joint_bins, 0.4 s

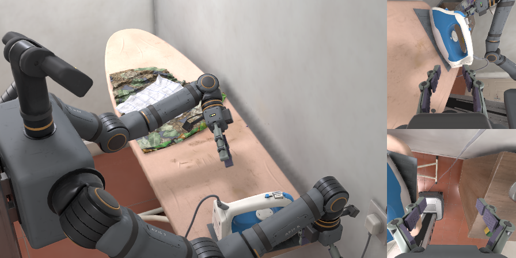R joints 43 14 69 11 -112 -6, 599 -327 68, 0 0 -100, 0 -100 0, 106. L joints 41 4 60 70 -110 -19, 561 55 122, -23 -87 -43, -46 -29 84, 51. Torso joints 722. Camera -171 -1077 1342, 37 67 -64, 87 -49 0

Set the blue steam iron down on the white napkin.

128 128 128 128 128 128 255 123 100 113 141 150 162 115 128
